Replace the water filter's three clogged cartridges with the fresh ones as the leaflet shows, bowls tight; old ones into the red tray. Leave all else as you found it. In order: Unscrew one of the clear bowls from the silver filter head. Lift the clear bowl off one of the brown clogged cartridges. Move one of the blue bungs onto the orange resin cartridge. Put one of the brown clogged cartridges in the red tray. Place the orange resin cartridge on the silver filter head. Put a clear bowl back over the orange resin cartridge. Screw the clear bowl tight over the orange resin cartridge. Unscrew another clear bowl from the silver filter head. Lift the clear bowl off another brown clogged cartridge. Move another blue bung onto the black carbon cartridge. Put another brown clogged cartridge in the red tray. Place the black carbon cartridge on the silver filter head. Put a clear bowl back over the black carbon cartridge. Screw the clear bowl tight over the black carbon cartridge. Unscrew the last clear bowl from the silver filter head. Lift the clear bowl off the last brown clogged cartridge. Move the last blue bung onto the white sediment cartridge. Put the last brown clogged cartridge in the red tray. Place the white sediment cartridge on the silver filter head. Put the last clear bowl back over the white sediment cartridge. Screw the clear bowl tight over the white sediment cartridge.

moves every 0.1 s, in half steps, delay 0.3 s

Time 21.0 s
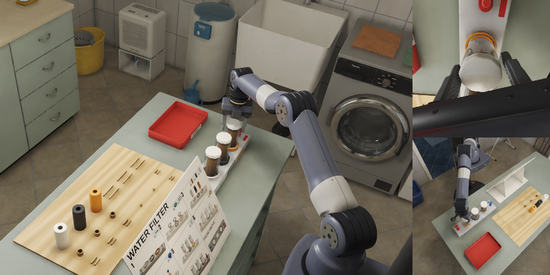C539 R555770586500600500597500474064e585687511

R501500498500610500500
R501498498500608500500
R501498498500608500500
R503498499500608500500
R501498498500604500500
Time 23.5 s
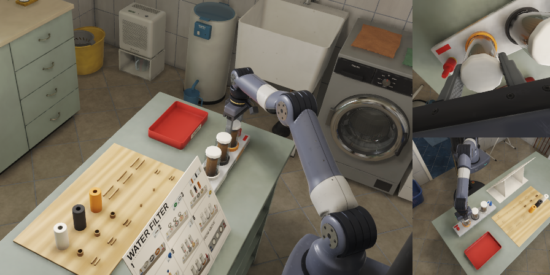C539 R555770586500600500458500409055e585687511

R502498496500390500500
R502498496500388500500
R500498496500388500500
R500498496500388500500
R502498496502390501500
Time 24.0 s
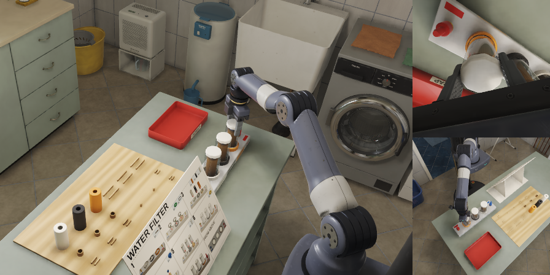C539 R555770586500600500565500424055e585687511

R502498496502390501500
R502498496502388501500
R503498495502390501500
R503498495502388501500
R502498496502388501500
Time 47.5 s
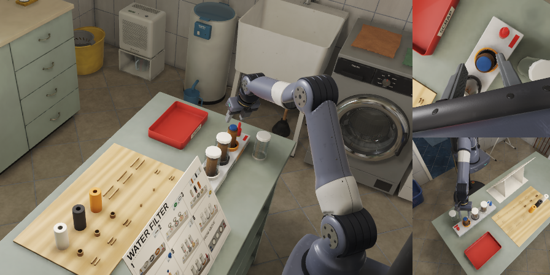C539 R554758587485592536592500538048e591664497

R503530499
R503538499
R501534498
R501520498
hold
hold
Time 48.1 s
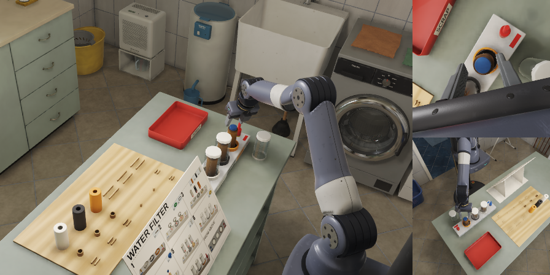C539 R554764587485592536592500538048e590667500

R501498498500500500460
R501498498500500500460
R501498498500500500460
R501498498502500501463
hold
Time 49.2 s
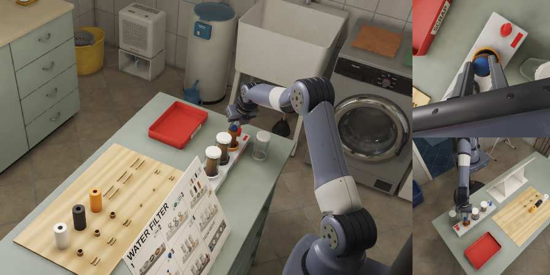C539 R554766587485592536592500538026e590667500

R484436486500496500500
R457446465498492499500
R430468446498486499500
R417488436499482497500
R415500432498482499500
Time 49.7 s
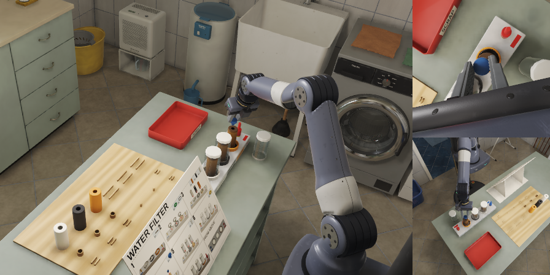C539 R551754585484592536592500540026e590662494

R415506432498482499500
R416506433498482499500
R416506433498482499500
R416508433497482501500
R415510432497482501500
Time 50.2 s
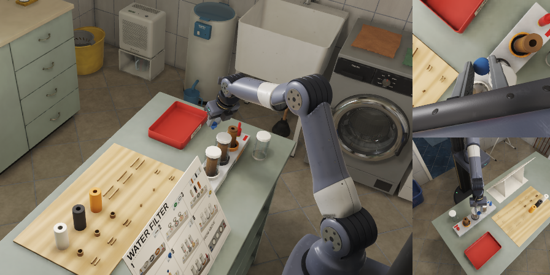C539 R528753568481593531584499554026e580660486

R416510435500482500500
R414510434500482500500
R416510433499482502500
R416510433499482502500
R416510433499482502500
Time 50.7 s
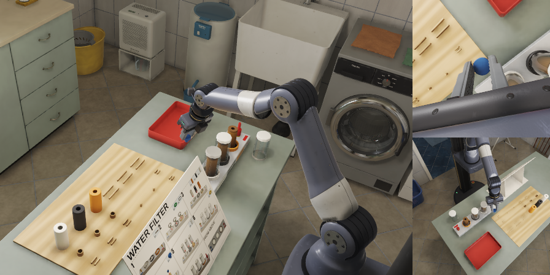C539 R505756550477593527574499568026e570662480

R415510432499482502500
R418508434500482500500
R416508433502482501500
R417510436501482503500
R416510433499482502500
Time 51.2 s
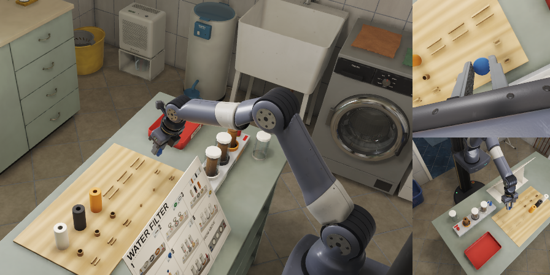C539 R482759532472593522561500579026e558667474

R418510434499482502500
R419508436501482503500
R417508436500482504500
R426508442501484503500
R436508448501486503500
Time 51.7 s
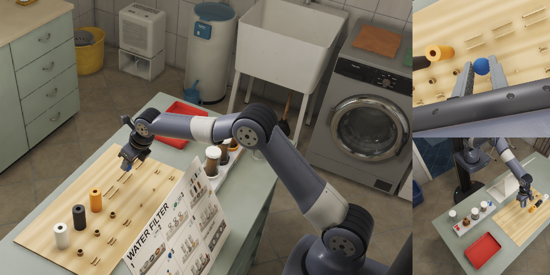C539 R458762514468593517547500588026e546678468

R453504463501490503500
R468502474501492503500
R486500487
hold
hold
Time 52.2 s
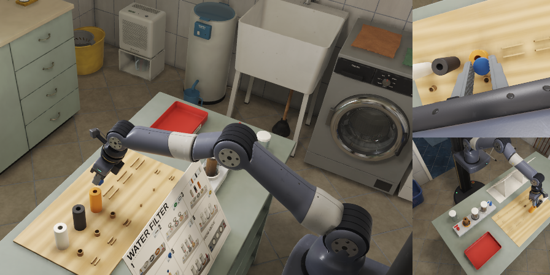C539 R441764501464592514536500593026e538689463

hold
R502498501
hold
R502502501
R501512503
R500520504
R502524505
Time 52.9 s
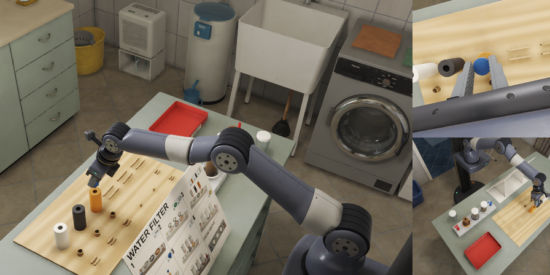C539 R439765500464592514535500594026e538690463

R503522503
R502520501
R503512499
hold
hold
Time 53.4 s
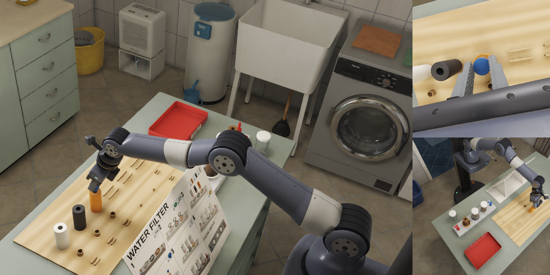C539 R439771501464592514535500594026e537693464

hold
R502498501
R502500501
R502506501
R503512499
R503510499
R503502499500500500520
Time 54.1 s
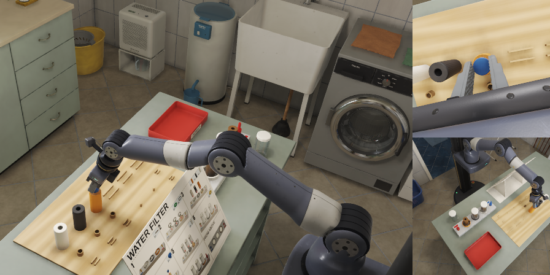C539 R439772501464592514535500594026e536694464

hold
R502498501
hold
hold
hold
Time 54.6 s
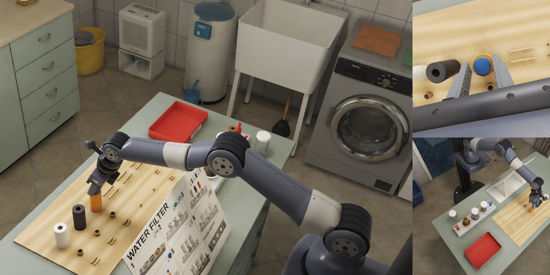C539 R439774500464592514535500594044e536694464

hold
hold
R504498502
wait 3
R502482501
R504466502
R512448508
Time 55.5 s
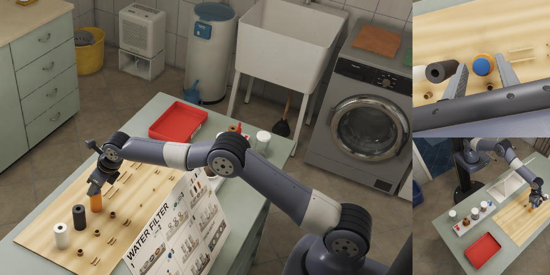C539 R439774501464592514535500594046e536694464

R525440518501502503512
R550448539503504503500
R573466556503506503500
R583480563503508503500
R585486563503508503500
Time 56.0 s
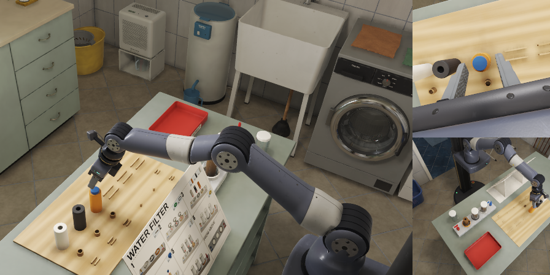C539 R443763503463592515535500593054e542683465

R585490563503506503500
R587490564504508506500
R585490563504508506500
R586488566503508503500
R583490563503508503500
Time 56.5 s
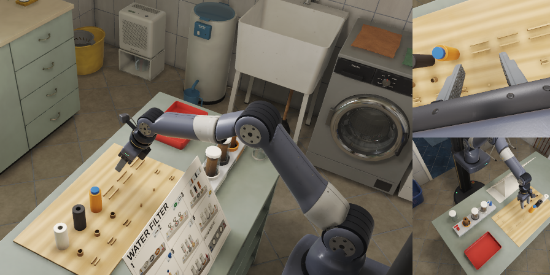C539 R465758520460590519541499591058e556668471

R585490563503508503500
R587488564503506503500
R587488564505506504500
R585488563504508506500
R583490563502508505500
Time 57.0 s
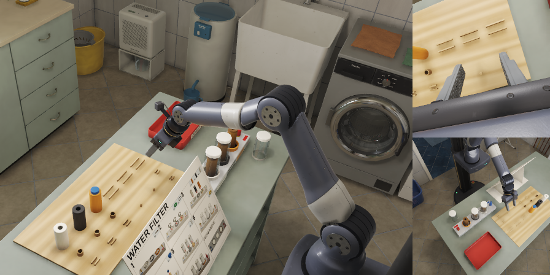C539 R488756538458587525548498588058e569660477

R583490563503508503500
R585490563505506504500
R587488564504506506500
R585490563502508505500
R585490563502508505500
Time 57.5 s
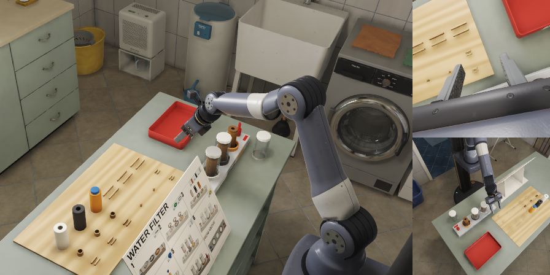C539 R510753556456584530554498584058e581657483

R585490563504508506500
R585490563504506506500
R585492563504506506500
R585500563502508505500
R579512558503508503500
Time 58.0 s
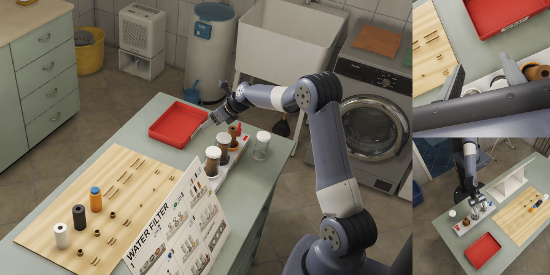C539 R533751573453581535559499581058e592657490

R556536541503504503500
R528556520
R510554507
R502536501
R501518498
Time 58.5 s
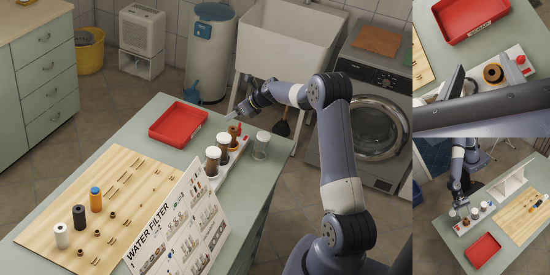C539 R552756588451578539563500578058e599663499

R502506496
hold
hold
hold
hold
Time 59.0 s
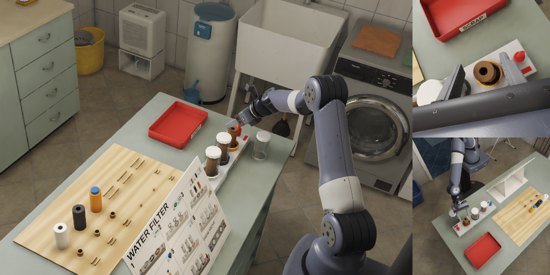C539 R553763588451578539563500578058e599665501

R499498497
hold
R499498497
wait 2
R501510498
R502522496
R502536496
R502544496
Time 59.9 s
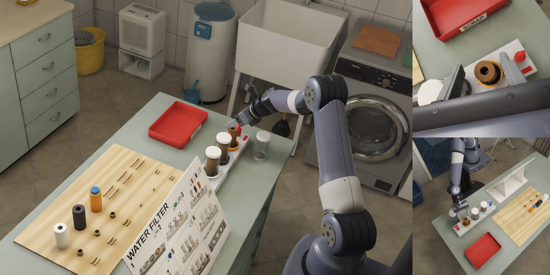C539 R553763588451578539563500578058e598665501

R501540498
R501528498
R501514498
hold
hold
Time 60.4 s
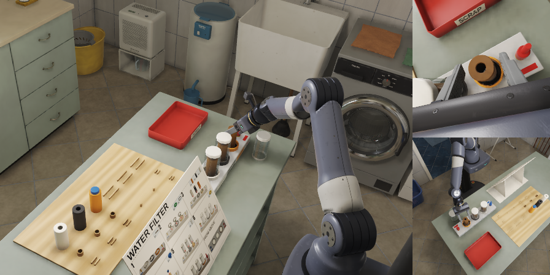C539 R553774588451578539563500578058e597670505

R501498498500500500460
R501498498500500500460
R501498498500500500460
R501498498500500500460
R501498498500500500463
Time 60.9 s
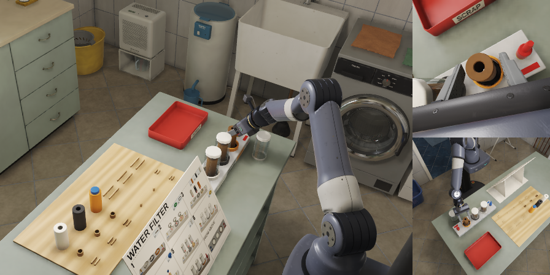C539 R553774588451578539563500578049e597671505

hold
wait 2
R501482498
R498464499
R495440502500502500500
R486428507500504500500
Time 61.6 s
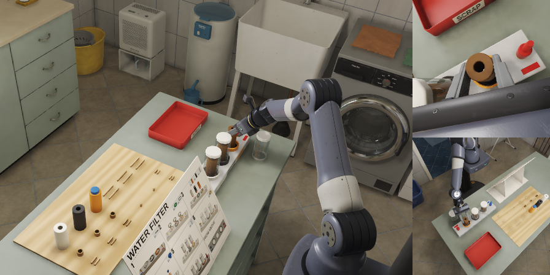C539 R553774588451578539563500578036e597670505

R456444524500510500500
R424472542500518500500
R406498551500522500500
R406512551500522500500
R406520551500522500500
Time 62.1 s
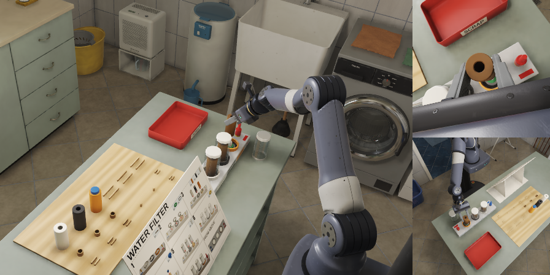C539 R546760591454578542567500574036e593668501

R410520551502522501500
R417520547504520502500
R426518541504516502500
R447514529502512501500
R465510519502508501500
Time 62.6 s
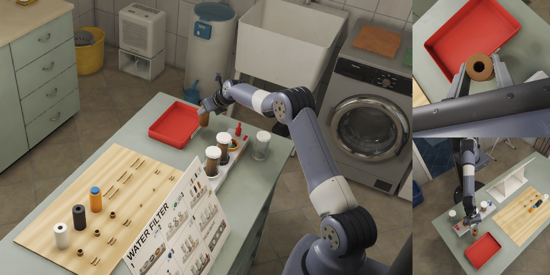C539 R521764606464579550581500559036e577688508

R483504508501504503500
hold
hold
hold
R501508498
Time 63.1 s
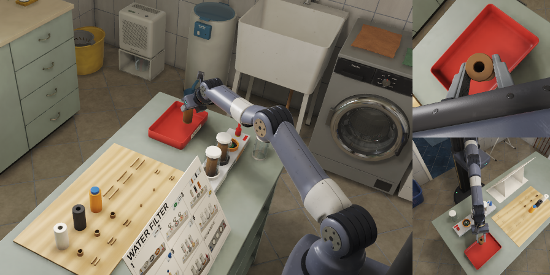C539 R510768612467578553586500552036e571702510

R501522498
R501538498
R502548496
R503546497
R503538499
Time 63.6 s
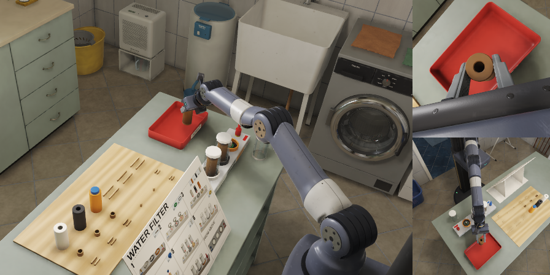C539 R510771612467578553586500552036e571704511

R501528498
R501520498
R501508498
R502502496500500500520
R502500496
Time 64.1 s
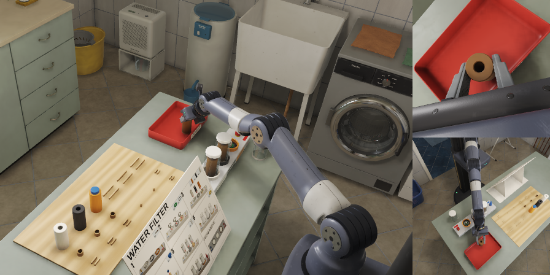C539 R510782612467578553586500552036e570710512

hold
hold
hold
hold
hold
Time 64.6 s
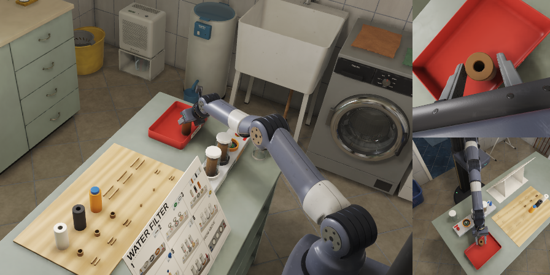C539 R510783612467578553586500552056e570710512

hold
R503482499
R501464498500500500504
R499438497
R496426489
R481426465499496497500
R461442436496490494500
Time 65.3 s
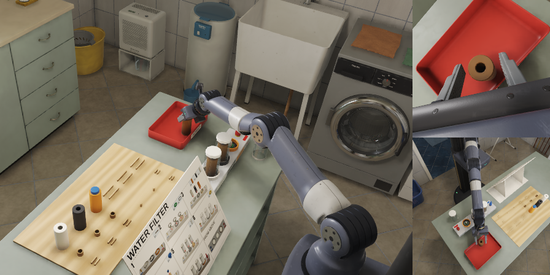C539 R510776612467578553586500552060e571706511

R446466416496486494500
R443490408496484494500
R440500404494484493500
R442502405494484493500
R440502404494484493500
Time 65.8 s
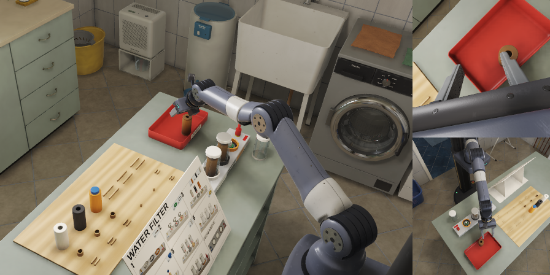C539 R499765595466581548580498560060e567690502

R440502404496484494500
R442504405496484494500
R442502405495484496500
R443502408495484496500
R441502407495484496500
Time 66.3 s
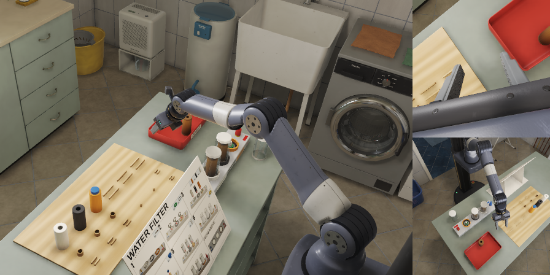C539 R483766570465585540570496571060e559683491

R440502404495484496500
R442502405495484496500
R443502408495484497500
R441502407495484497500
R442502405495482497500
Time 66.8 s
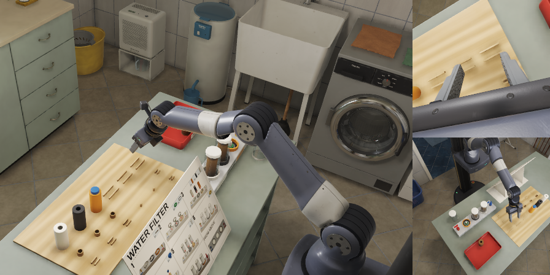C539 R466767544463588531559496581060e551682481

R442502405496482498500
R441502407496484498500
R443504408496484498500
R448502417496484498500
R455500426496486498500
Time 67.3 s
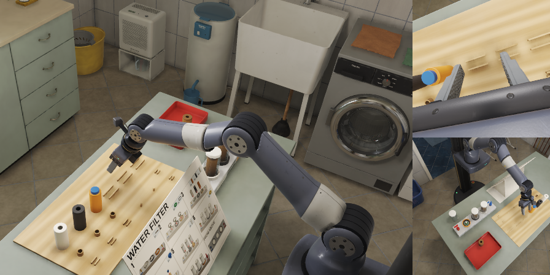C539 R450768519461590522545498589060e543685471

R468500446497490501500
R479500464497494501500
R490498482
R500498496500498500500
hold
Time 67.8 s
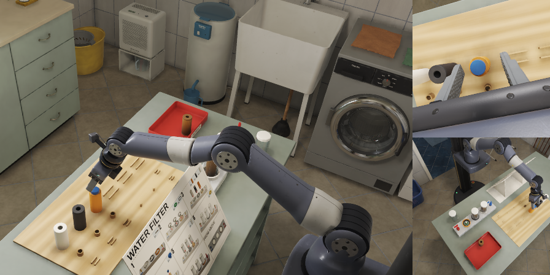C539 R439769501460590515536500593060e538690464

hold
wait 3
R504498502
hold
hold
R502498501
